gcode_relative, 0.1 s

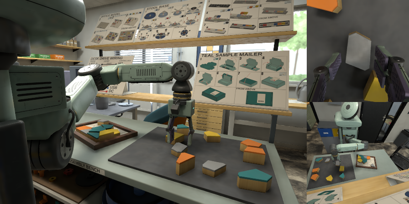R 593 -207 63, 0 0 -100, -4 100 0, 58. Base. Camera 11 -396 310, 87 45 -18, 46 -89 1

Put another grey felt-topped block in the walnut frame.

G91 G1 X-1.7 Y0.4 Z-1.1
